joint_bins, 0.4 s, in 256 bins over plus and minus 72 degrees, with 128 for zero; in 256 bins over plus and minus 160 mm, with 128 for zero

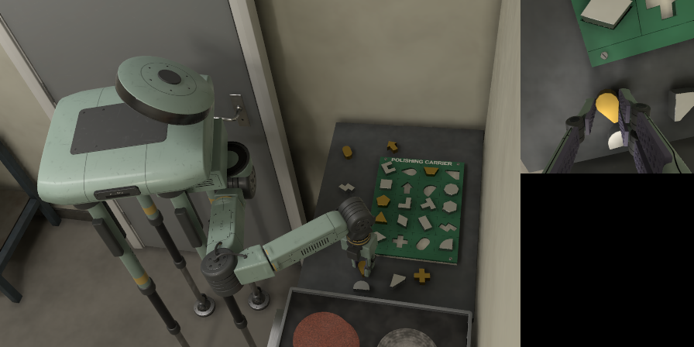R joints 97 102 -79 116 -74 95 -38, 565 -256 33, 0 0 -100, 86 -52 0, 29. Torso joints 601. Base. Camera 557 -1157 1578, -14 63 -76, 98 -2 -19

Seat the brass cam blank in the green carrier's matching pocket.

120 136 132 125 137 129 152 49 128 128 128 128
